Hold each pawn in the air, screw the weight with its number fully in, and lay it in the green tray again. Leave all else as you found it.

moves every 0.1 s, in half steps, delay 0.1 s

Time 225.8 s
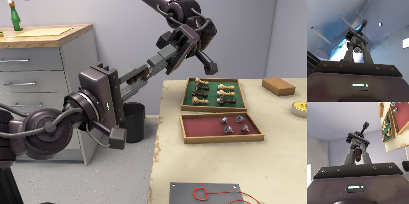C525 R493537369564483575507598516025e371540305 L494537370439516422548430448030e471487472

R496496500433518416500 L493496505567482584500
R496498502432518413500 L491496505568482587500
R496498502430518411500 L492494503568482589500
R496498500430520411500 L494496503568482589500
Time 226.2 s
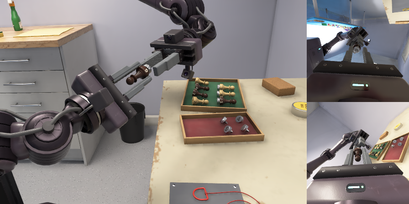C525 R492537369562481576564568464025e372534299 L494537370440516422580507440030e471493472

R496496500432520411500 L494496503570482589500
R496498502430518411500 L492496503570482589500
R498498502430518411500 L490496503568482589500
R498498500430518411500 L492496503568482589500
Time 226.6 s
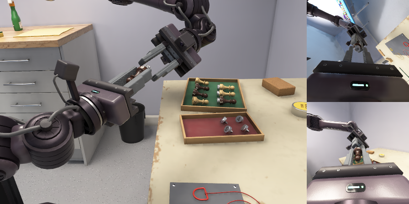C525 R492537369560480578577487437025e376527296 L495537371440516422554580475030e471498471

R496498502430518411500 L492498503568482589500
R496498502432518413500 L492496501568482587482e506524487
R496498502453512438500 L492496501547488562500e505506493
R496498500481504474500 L492496501519496526500
